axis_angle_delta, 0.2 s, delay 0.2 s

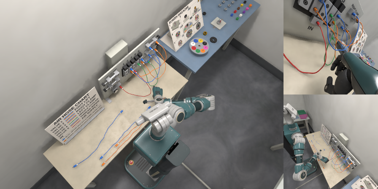R 314 -352 92, 17 -17 -97, 68 -69 24, 9, tips 17 30 106, 18 64 108, 6 43 74, -10 40 66, -21 39 59. Base. Camera -30 269 1702, 23 -31 -92, -73 -68 4

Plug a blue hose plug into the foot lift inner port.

position: -4.7 6.7 -3.8; rotation: -0.54 0.49 0.69 28.2; gripper: 0.9; thumb: 0.0 0.0 0.0; index: 0.0 0.0 0.0; middle: 0.0 0.0 0.0; ring: 0.0 0.0 0.0; little: 0.0 0.0 0.0
base: 0.0 0.0 0.0
